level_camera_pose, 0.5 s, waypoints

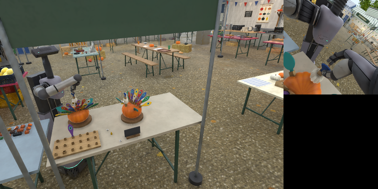R -695 630 1434, -26 96 -9, -52 -6 85, 27, tips 13 19 104, 19 59 106, 5 59 105, -9 34 54. Base. Camera 936, -2 43 90, 100 5 0
R326658609474596491448494585027t500500500i500500500m500500500r500500500 B500500500

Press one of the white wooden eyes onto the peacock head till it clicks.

R332645604464592488477503597027r500500501
